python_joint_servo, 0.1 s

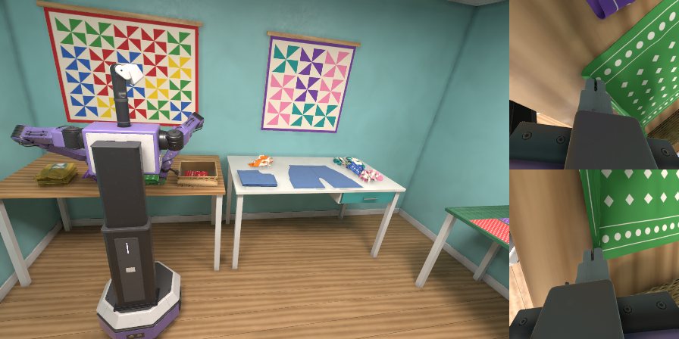R joints 108 26 25 131 1 47 -141, 368 -117 48, 39 26 -88, 91 3 42, 2. L joints 90 73 47 128 37 39 -74, 380 216 48, 30 -32 -90, 61 -66 43, 2. Torso joints 832. Base. Camera -1321 -349 881, 89 -24 -39, -22 -97 9
right.servo_j([1.885, 0.460, 0.440, 2.290, 0.025, 0.822, -2.470])
right.gripper.move(0.002)
left.servo_j([1.569, 1.279, 0.824, 2.240, 0.640, 0.685, -1.288])
left.gripper.move(0.002)
torso.move(0.832)
base.move(0.000, 0.000, 0.000)

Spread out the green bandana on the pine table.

right.servo_j([1.809, 0.408, 0.411, 2.314, -0.090, 0.912, -2.529])
right.gripper.move(0.000)
left.servo_j([1.473, 1.329, 0.800, 2.287, 0.427, 0.661, -1.162])
left.gripper.move(0.005)
